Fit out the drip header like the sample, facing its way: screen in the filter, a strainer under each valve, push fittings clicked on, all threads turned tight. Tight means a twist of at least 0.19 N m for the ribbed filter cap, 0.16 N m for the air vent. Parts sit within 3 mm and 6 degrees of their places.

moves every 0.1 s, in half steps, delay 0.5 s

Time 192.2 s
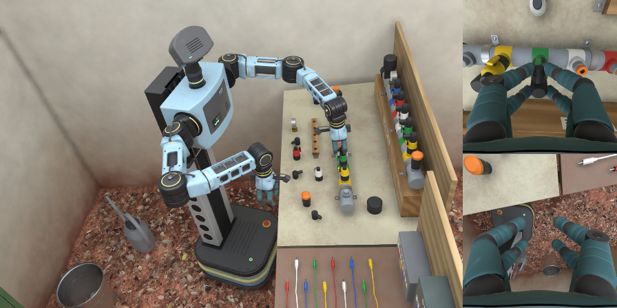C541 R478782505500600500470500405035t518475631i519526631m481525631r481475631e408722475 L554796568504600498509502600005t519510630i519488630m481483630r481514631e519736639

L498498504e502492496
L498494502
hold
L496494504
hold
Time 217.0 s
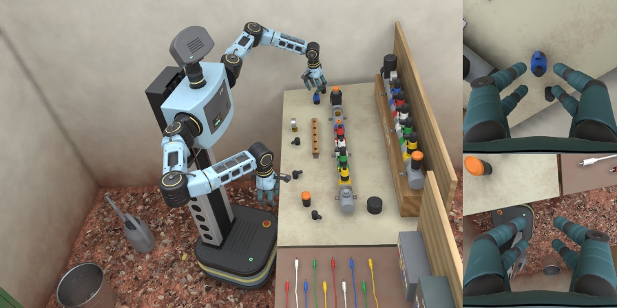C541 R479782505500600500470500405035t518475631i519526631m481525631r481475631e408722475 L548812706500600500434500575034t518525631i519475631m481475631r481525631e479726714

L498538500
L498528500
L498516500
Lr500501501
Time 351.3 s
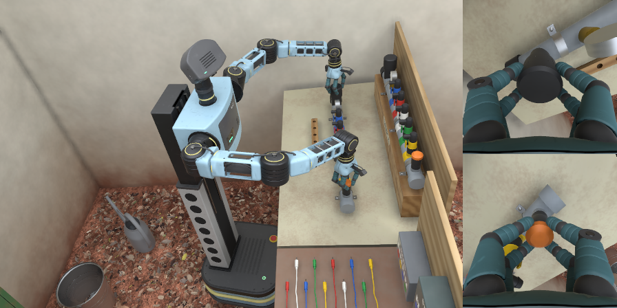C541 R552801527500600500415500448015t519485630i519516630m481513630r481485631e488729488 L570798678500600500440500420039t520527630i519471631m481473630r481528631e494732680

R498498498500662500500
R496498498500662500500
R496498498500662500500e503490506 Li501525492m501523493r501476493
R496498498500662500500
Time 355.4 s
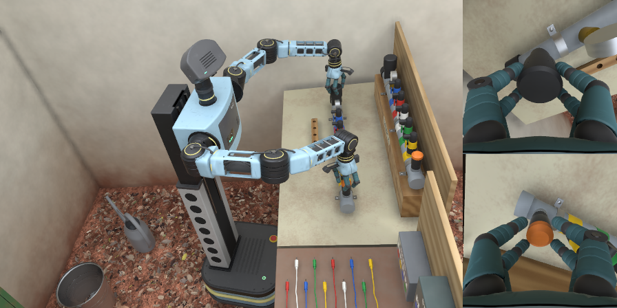C541 R552801527500600500459500591031t518477631i519523631m481524631r481477631e488726488 L570798678500600500440500420039t520527630i519471631m481473631r481528631e494732680

R496500498500358500500 Li503526491m503523493r503476492
R496500498502358500500 Li503526491m503523493r503476492
R496498498502358500500 Li503526491m503523493r503476492
R496498498500382500500 Li503526491m504523493r504476492
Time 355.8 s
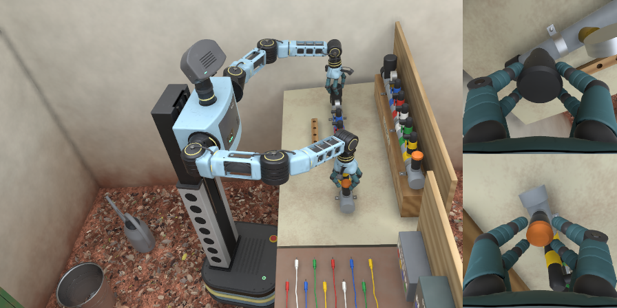C541 R552801527500600500407500535031t518477631i519523631m481524631r481477631e488728488 L570798678500600500440500420039t520527630i519471631m481473631r481528631e494732680

R498498498500424500500 Li504526491m504523493r504476492
R498498500500462500500 Li504526491m504523493r504476492
Li504526491m504523493r504476492
Li504526491m504523493r504476492
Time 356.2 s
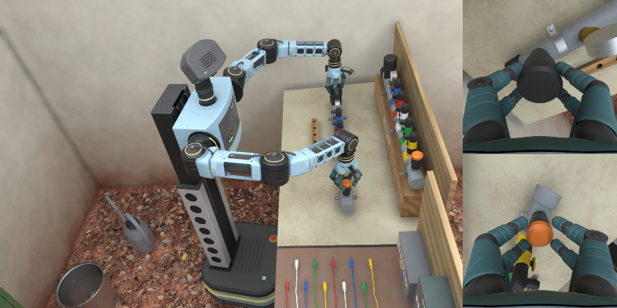C541 R552801527500600500409500459031t518477631i519523631m481524631r481477631e488729488 L570798678500600500440500420039t520527630i519471631m481473631r481528631e494732680

Li504526491m504523493r504476492
Li504526491m504523493r504476492
R496500498t500505500i500496500m500496500r500505500 Li504526491m504523493r504476492
Li504526491m504523493r504476492
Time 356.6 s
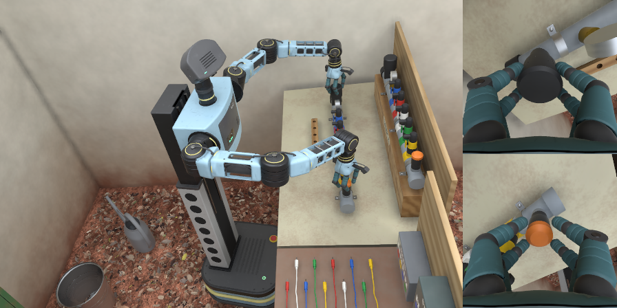C541 R552801527499600500434499425031t518477631i519523631m481524631r481477631e488729488 L570798678500600500440500420039t520527630i519471631m481473631r481528631e494732680

R496502498t500505500i500496500m500496500r500505500 Li504526491m504523493r504476492
Rt500505500i500496500m500496500r500505500 Li504526491m504523493r504476492
Rt501500500i500496500m500496500r500505500 Li504526491m504523493r504476492
Rt500499500i500496500m500496500r500501500 Li504526491m504523493r504476492
Ri500501500m500496500r500499500 Li504526491m504523493r504476492
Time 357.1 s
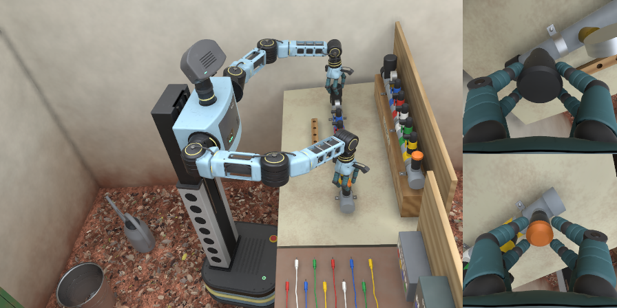C541 R552801527500600500435499424027t518479631i519522631m481522631r481479631e488729488 L570798678500600500440500420039t520527630i519471631m481473631r481528631e494732680

R496500498500506500500t500504499i500496499m500496499r500506498 Li504526491m504523493r504476492
R498500498500520498500t500511496i500487495m500488495r500516494 Li504526491m505523493r505476492
R498500498500554498500t500516494i500478491m500480491r500525490 Li505526491m505523493r505476492
R496500498500590500500t500515493i500477489m500478489r500525488e501490506 Li505526491m505523493r505476492
R496498498500618500500t500511496i500481492m500482492r500520491 Li505526491m505523493r505476492
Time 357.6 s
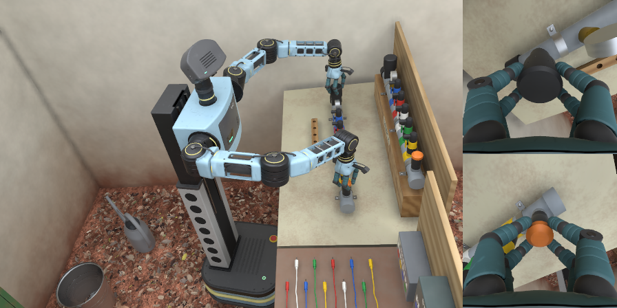C541 R552801527500600500435499424020t519482631i519518631m481518631r481482632e488729488 L570798678500600500440500420039t520527630i519471631m481473631r481528631e494732680

R496498498500630500500t500512495i500479490m500480490r500522489 Li505526491m505523493r505476492
R496498498500634500500t499513495i500478490m500479490r500523489 Li505526491m505523493r505476492
R496498498500636500500 Li505526491m505523493r505476492
R496498498498636500500 Li505526491m505523493r505476492
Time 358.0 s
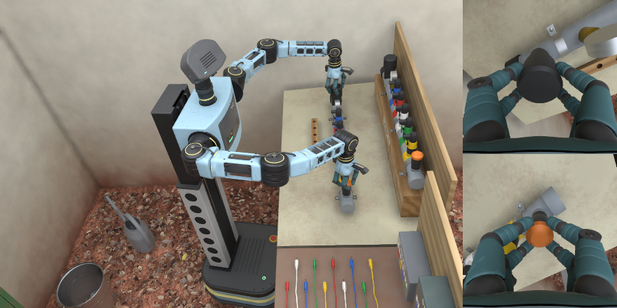C541 R552801527500600500427500431015t519485630i519515630m481515630r481485631e488729488 L570798678500600500440500420039t520527630i519471631m481473631r481528631e494732680

R496498498498638500500 Li505526491m505523493r505476492
R496498498500638500500 Li505526491m505523493r505476492
R496498498500636500500 Li505526491m505523493r505476492
R496498498500622500500 Li505526491m505523493r505476492
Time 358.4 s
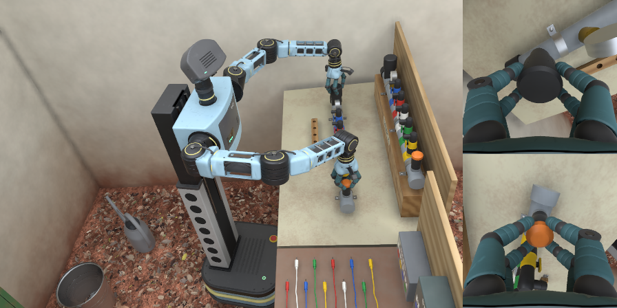C541 R552801527500600500400500491013t519486630i519515630m481514630r481485631e488728488 L570798678500600500440500420039t520527630i519471631m481473631r481528631e494732680

R496498498500606500500 Li505526491m505523493r505476492
R496498498500588500500 Li505526491m505523493r505476492
R496498498500570500500 Li505526491m505523493r505476492
R496498498500546500500 Li505526491m506523493r505476492
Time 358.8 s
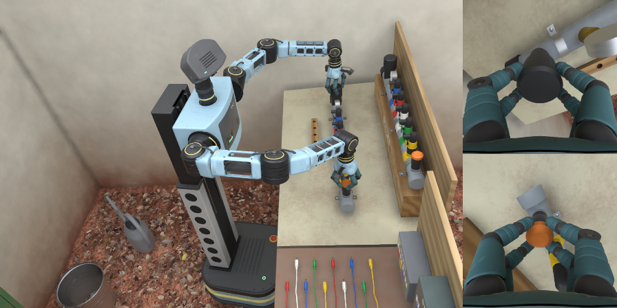C541 R552801527500600500422500562013t519485630i519515630m481514630r481485631e488727488 L570798678500600500440500420039t520527630i519471631m481473631r481528631e494732680

Li505526491m506523493r506476492
Li506526491m506523493r506476492
Li506526491m506523493r506476492
Ri500480490m500477489r500520490 Li506526491m506523493r506476492
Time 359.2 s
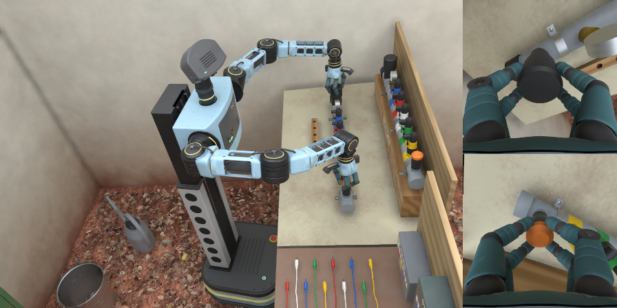C541 R552801527500600500472500596013t519485630i519514630m481515630r481486631e488727488 L570798678500600500440500420039t520527630i519471631m481473631r481528631e493732680

Li506526491m506523493r506476492
Rt500507498i500490496m500488496r500510496 Lt499493498i503514496m503512497r503487497
R496500498t500501500i500500501m500501500r500501500 L498500498t500501500i500501500m500501500r500501500
Rt500498500i500502500m500502500r500498500 Lt500502500i500498500m500498500r500502500
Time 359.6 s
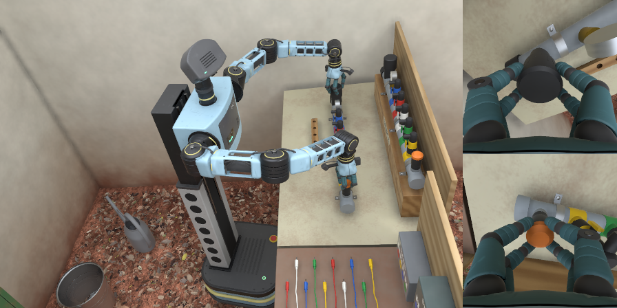C541 R552801527500600500490500600013t518485630i519514630m481515630r481487630e488727488 L570798678500600500440500420039t520527630i519471631m481473631r481528631e493732680

Rt500496500i500504500m500504500r500496500 Lt500504500i500496500m500496500r500504500
R496502500t500489500i500511500m500510500r500487500 Lt499511500i500490500m500489500r500510500
Rt500484500i500519500m500516500r500480500 L498500498t499519500i500483500m500482500r500516500
R496490500t500489500i500517500m500513500r500481499 L496490498t499514500i500488500m500483499r500513500
R496472500i500509500m500507500r500491500 L496472500t499506500m500492500
R492444499i500502500m500502500r500499500 L496444500i500499500r500503500
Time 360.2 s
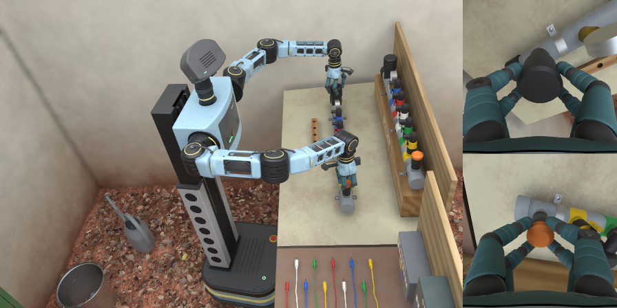C541 R552801527500600500491500600017t518483631i519515631m481518631r481485631e488727488 L570798678500600500439500421044t521529630i519469631m481471631r481530631e494732680

R484416502 L496416500r500501500
R469396507 L482398502m500501500
R450386513 L457388509
R432384517 L428392518
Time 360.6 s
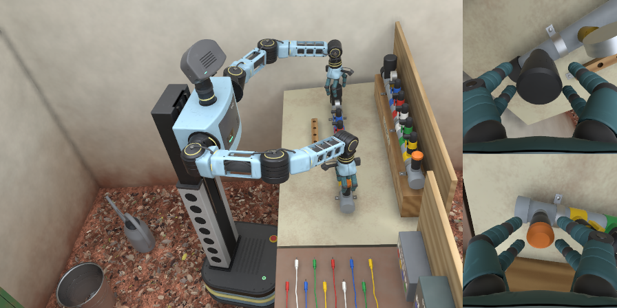C541 R552801527500600500492500600047t518469631i519532631m481532631r481467631e488727488 L570798678500600500437500422074t519546631i519455631m481454631r481544631e494732680

R415390521 L405402526
R409412524 L397428527
R411444523 L405460524
R430474517 L426486518
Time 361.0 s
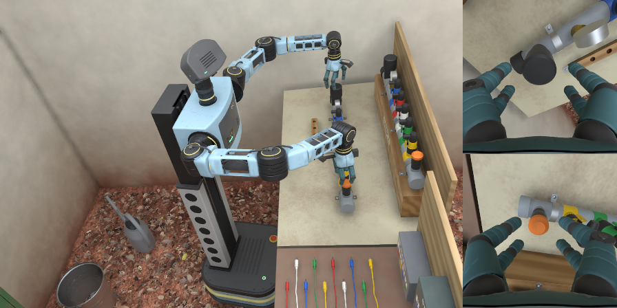C541 R549788528500600500492500600048t518468631i519533631m481532631r481468631e487721486 L569786678500600500437500422074t519545631i519455631m481454631r481545631e492729681

hold
L479502504
R492500501
hold
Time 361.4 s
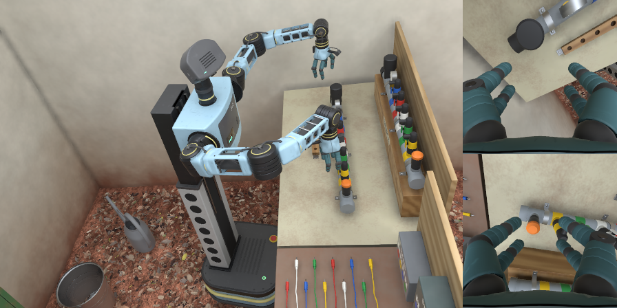C541 R537772531501600500492500600048t518468631i519533631m481532631r481468631e482710479 L555771682501600501437501422074t519545631i519455631m481455631r481545631e480725687

hold
hold
hold
hold
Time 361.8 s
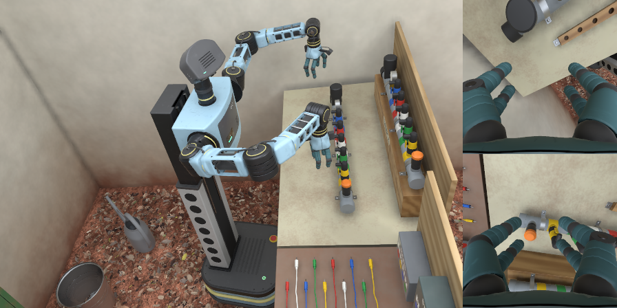C541 R530770533500600500492500600048t518468631i519533631m481532631r481468631e479708476 L549771684501600500437501422074t519545631i519455631m481455631r481545631e472723690

hold
hold
hold
hold
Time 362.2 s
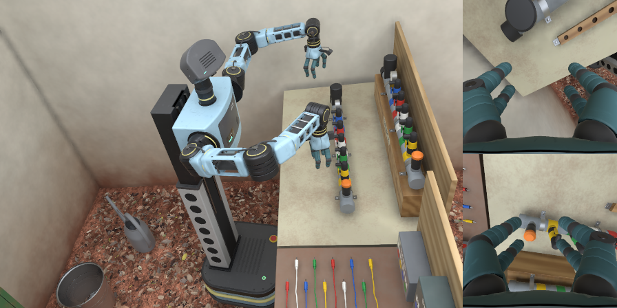C541 R530770533500600500492500600048t518468631i519533631m481532631r481468631e479708476 L548771684500600500437500422074t519545631i519455631m481455631r481545631e472723690

hold
hold
hold
hold
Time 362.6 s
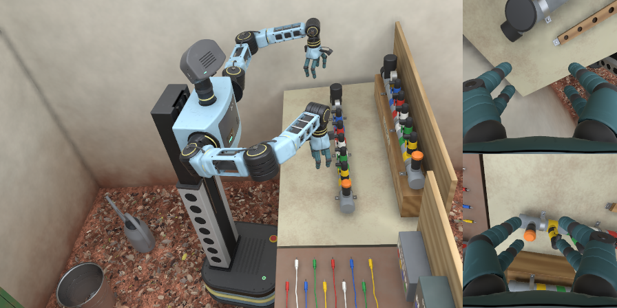C541 R530770533500600500492500600048t518468631i519533631m481532631r481468631e479708476 L548771684500600500437500422074t519545631i519455631m481455631r481545631e472723690

hold
hold
hold
hold
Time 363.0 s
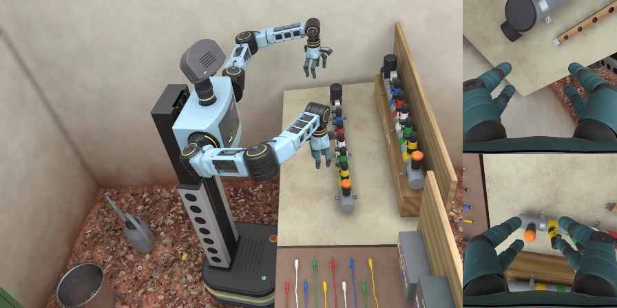C541 R530770533500600500492500600048t518468631i519533631m481532631r481468631e479708476 L548771684500600500437500422074t519545631i519455631m481455631r481545631e472723690

done
